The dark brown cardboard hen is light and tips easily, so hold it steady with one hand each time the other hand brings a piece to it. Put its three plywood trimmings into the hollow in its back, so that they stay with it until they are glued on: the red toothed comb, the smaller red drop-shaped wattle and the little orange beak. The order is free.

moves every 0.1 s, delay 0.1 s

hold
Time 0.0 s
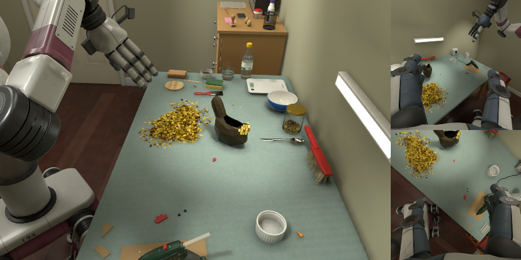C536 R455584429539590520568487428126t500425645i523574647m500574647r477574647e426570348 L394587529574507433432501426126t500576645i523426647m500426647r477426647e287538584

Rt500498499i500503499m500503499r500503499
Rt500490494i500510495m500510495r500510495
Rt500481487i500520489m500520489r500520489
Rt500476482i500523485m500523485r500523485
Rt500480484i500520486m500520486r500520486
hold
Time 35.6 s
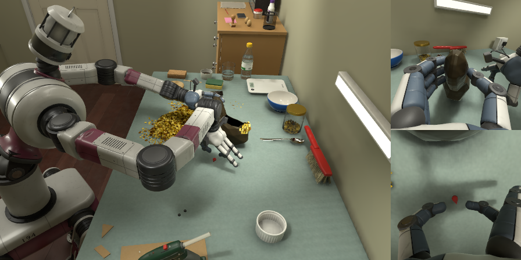C536 R518695471514598511583494444034t500473629i523600631m500524630r477602629e472639394 L521663510589511457456501410040t500531645i523474646m500473647r477473646e395648563

R500515500t500503499i500500499m500496499r500498502
Rt500499500i500503497m500500501r500501500
Rt500501500i500502498m500497499r500499501
R501502499t500503500i500499500m500495499r500494505
Ri500496503r500494505
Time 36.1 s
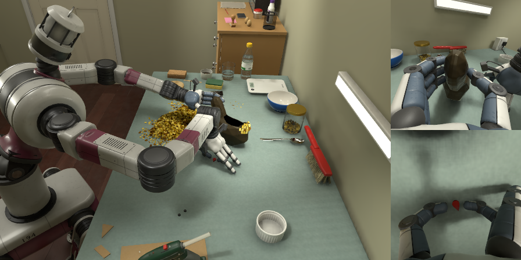C536 R518701471514598511581495442028t500476627i523598633m500521630r477602630e472640394 L521663510589511457456501410040t500531645i523474646m500473647r477473646e395648563

Ri500495503r500494505
Rt500503500i500497502m500497499r500494505
Rt500503500i500499501m500497499r500494505
Rt500503500i500501500m500497499r500494505
Rt500503500i500501500m500497500r500492506
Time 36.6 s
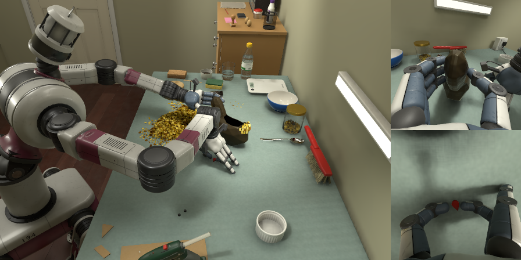C536 R518701471515598510581494442018t500480627i523589640m500515628r477598634e472640394 L521663510589511457456501410040t500531645i523474646m500473647r477473646e395648563

Rt500503500m500497500r500492506
R500502500501500501500t500503500i500499500m500497500
Rt500503500m500497500
Rt500503500
Rt500503500m500497500
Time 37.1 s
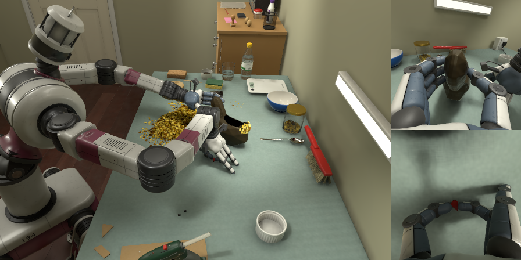C536 R518701471515598510581493442010t500484627i523587641m500511628r477596635e472640394 L521663510589511457456501410040t500531645i523474646m500473647r477473646e395648563

Rt500503500
Rm500496499r500493505
R499500500t500503499e499504498
R499497500t500504499m500495498
R499493501
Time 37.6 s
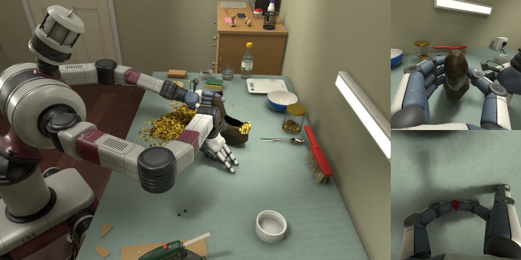C536 R518701471515598510581493442008t500485628i523586642m500511629r477595636e472640394 L521664510589511457456500410040t500531645i523474646m500473647r477473646e395648563

R500488501
R500485500
R500483500t500502499i500507496m500497499r500499500
R500486500i500509494r500502499
R500493500i500510493
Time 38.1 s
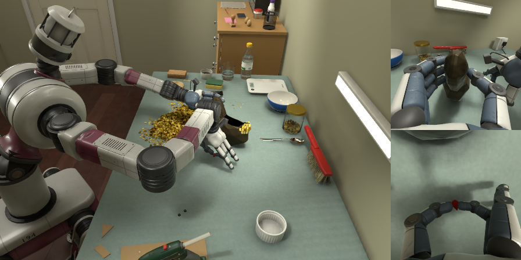C536 R518694471515598511581495442008t500485629i523586642m500511630r477589640e472639394 L521663510589511457456501410040t500531645i523474646m500473647r477473646e395648563

Rr500501499
Ri500506495r500503498
hold
R503491503500505500500r500502499
R507476508500513501500i500505496r500502498
R511463513501521501500
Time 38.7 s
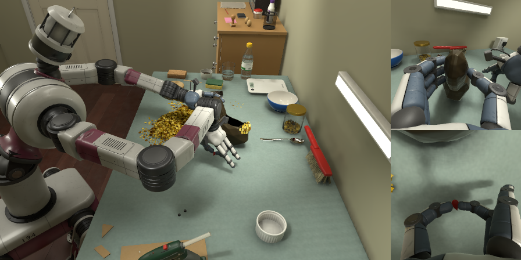C536 R518691471515598511580495440008t500485629i523590639m500511630r477594637e472639395 L521663510589511457456501410040t500531645i523474646m500473647r477473646e395648563

R515456516501526500500
R519456520501528500500m500496498r500503498
R523459525501529500500t500503499i500503498r500503498
R527467529501529499500i500502498m500495497r500502499
R531477534502529498500i500501499m500494497r500499501
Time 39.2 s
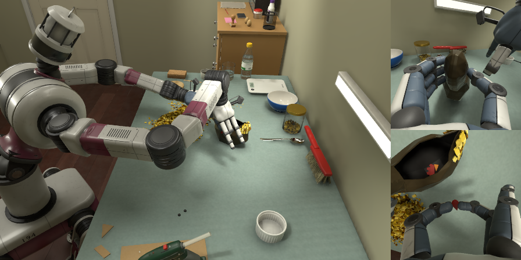C536 R527670481517598505544497410008t500485629i523591639m500511630r477593637e478630410 L521663510589511457456501410040t500531645i523474646m500473647r477473646e395648563

R530492535502527498500t500504498i500499501r500497502
R523508533501523498500i500494504r500497502
R512519524501516498500m500494497r500497502
R501523512i500496502e502512506
R496518503500502499500i500498501m500495497e501511496
